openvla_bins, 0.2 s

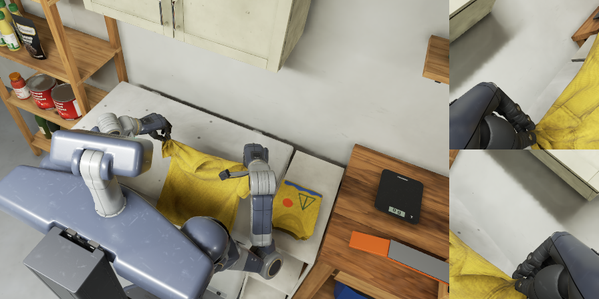R 77 41 1179, -5 29 95, 1 -96 29, 0, tips 13 42 124, 22 51 126, 2 49 125, -13 47 121, -27 49 109. L -215 -47 1293, 25 43 87, -77 63 -9, 0, tips 15 -37 126, 21 -52 126, 5 -52 125, -13 -47 122, -28 -49 109. Base. Camera 1211, 5 -63 -77

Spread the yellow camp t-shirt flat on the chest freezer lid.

130 128 136 126 130 131 0 128 128 128 128 128 128 128 128 128 128 128 128 128 128 128 130 129 134 127 125 127 0 128 128 128 128 128 128 128 128 128 128 128 128 128 128 128 128 128 128
